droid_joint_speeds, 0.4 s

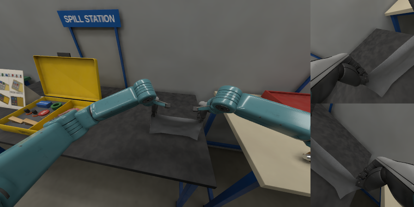R joints 90 37 -82 103 50 -79 67, 572 -146 147, -1 0 -100, 100 1 -1, 0, tips 15 38 125, 22 49 125, 4 48 124. L joints 75 24 -63 100 37 -94 61, 571 91 150, 0 0 -100, -100 -1 0, 0, tips 15 -39 125, 21 -52 126, 5 -48 126. Torso joints 281. Base. Camera 164 15 530, 79 14 -60, 17 -99 0

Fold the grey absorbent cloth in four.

[0.05, -0.17, 0.05, -0.42, 0.07, 0.09, -0.23, 1.00, 0.000, 0.000, 0.000, 0.000, 0.000, 0.000, 0.000, 0.000, 0.000, 0.12, -0.13, 0.04, -0.44, 0.04, 0.17, -0.24, 1.00, 0.000, 0.000, 0.000, 0.000, 0.000, 0.000, 0.000, 0.000, 0.000, 0.000, 0.000, 0.000, 0.000]
